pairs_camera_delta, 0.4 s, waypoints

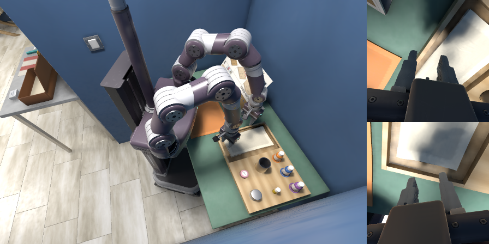R 240 111 960, 9 54 84, 66 60 -45, 36. L 376 -11 1015, 8 54 84, 61 64 -47, 36. Base. Camera 973, -7 -54 -84

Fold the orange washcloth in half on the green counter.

R: position x=-26 y=-19 z=+24 rotation rx=-1.9 ry=-12.7 rz=-19.4 grip=-4 | L: position x=-88 y=-69 z=+62 rotation rx=-1.6 ry=-14.1 rz=-21.4 grip=-4 | base forward=+0 left=+0 turn_left=+0.0
